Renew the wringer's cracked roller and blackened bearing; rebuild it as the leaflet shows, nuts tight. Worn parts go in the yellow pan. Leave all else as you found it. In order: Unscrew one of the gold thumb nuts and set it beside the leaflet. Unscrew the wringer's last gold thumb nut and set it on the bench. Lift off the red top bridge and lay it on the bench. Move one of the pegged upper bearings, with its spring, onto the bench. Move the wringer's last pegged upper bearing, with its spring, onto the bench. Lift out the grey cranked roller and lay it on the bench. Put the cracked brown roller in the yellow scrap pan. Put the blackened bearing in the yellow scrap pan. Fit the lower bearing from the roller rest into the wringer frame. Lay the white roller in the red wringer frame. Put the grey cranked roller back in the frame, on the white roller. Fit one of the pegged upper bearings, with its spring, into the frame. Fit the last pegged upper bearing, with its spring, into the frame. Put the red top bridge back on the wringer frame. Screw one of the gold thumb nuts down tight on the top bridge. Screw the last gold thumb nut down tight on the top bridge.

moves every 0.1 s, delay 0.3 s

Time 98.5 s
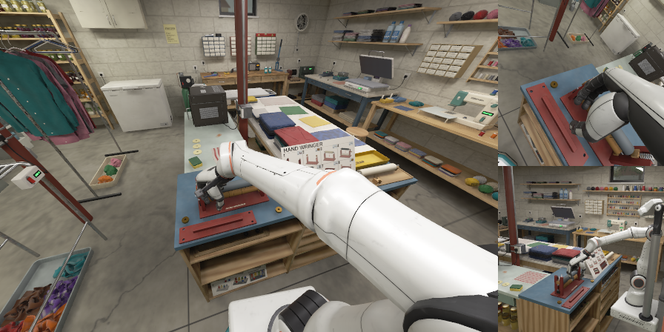C538 R469626355504600497426505567039t521537676i534596678m509597678r486557593l470556584e544537251

R476476528497470496500
R473487531497471496500
R472501532498472496500
R473513531499472497500
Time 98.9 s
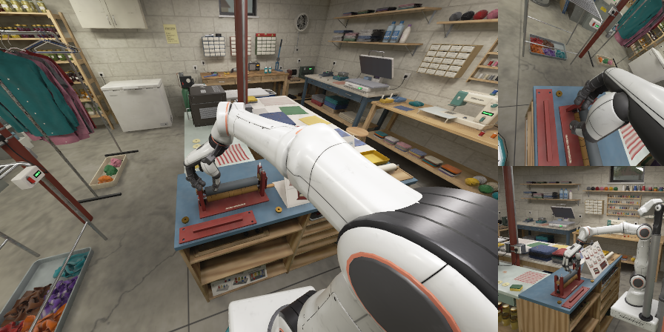C538 R463610362510600498405510530039t521537676i534596678m509597678r486557593l470556584e537536263

R475519528500474497500
R479520525500478498500
R488513514500487499500
R497505504
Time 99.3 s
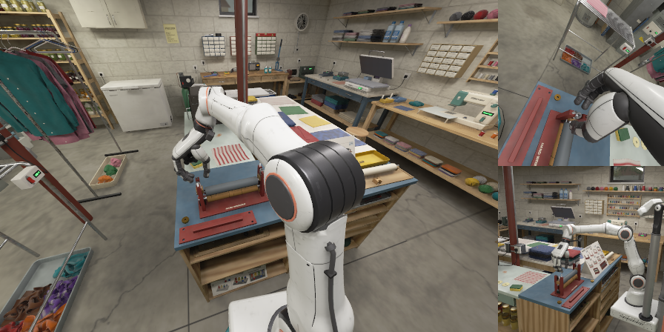C538 R451611376516599502402516486039t521537676i534596678m509597678r486557593l470556584e522541290

hold
hold
R502513500500500500500
R502526499
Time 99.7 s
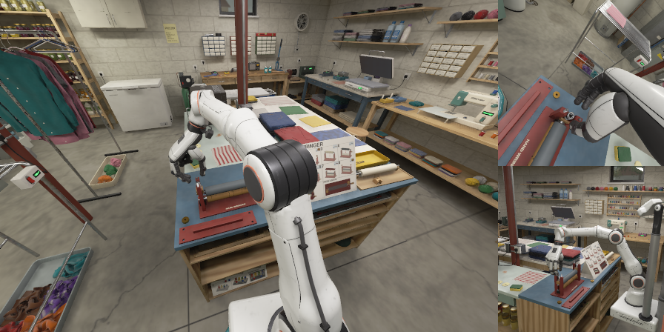C538 R446616381517598505406518470039t521537676i534596678m509597678r486557593l470556584e515548303

R502533499
R501531498501500500500
R501526498
R501518499
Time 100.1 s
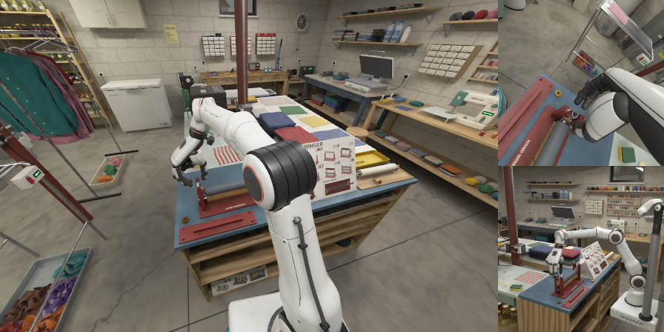C538 R446624381517598504406518470039t521537676i534596678m509597678r486557593l470556584e515548303

R502508499
R502502499
hold
Rt500503500i500497500m500497500
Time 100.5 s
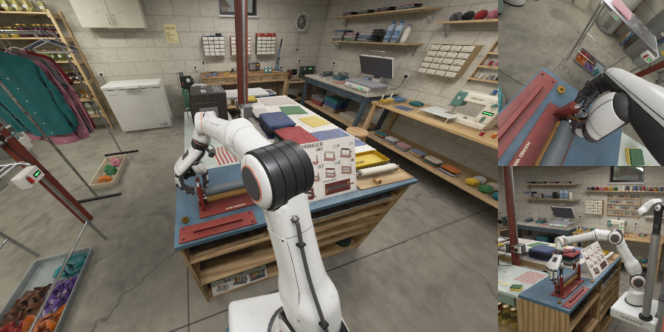C538 R446634381518598505406518470039t521537676i534596678m509597678r486557593l470556584e514548304

Rt500505500i500494500m500495500
Rm500495500
R501499499t500505500i499494500m500495500
Rt500505500i499494500m500495500
